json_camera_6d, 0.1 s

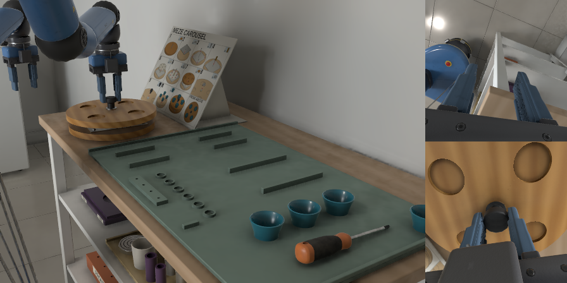R -286 -124 1351, 0 94 34, -89 15 -42, 32. L -594 -178 1525, -1 94 33, 74 -22 64, 50. Base. Camera 429, 0 -94 -34
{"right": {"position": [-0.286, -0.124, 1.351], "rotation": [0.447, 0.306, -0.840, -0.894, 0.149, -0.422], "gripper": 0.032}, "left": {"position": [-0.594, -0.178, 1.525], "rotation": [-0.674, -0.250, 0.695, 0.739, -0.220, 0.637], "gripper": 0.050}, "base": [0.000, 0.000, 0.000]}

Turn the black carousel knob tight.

{"right": {"position": [-0.286, -0.125, 1.351], "rotation": [0.201, 0.334, -0.921, -0.980, 0.065, -0.190], "gripper": 0.047}, "left": {"position": [-0.594, -0.178, 1.525], "rotation": [-0.674, -0.250, 0.695, 0.739, -0.220, 0.637], "gripper": 0.050}, "base": [0.000, 0.000, 0.000]}
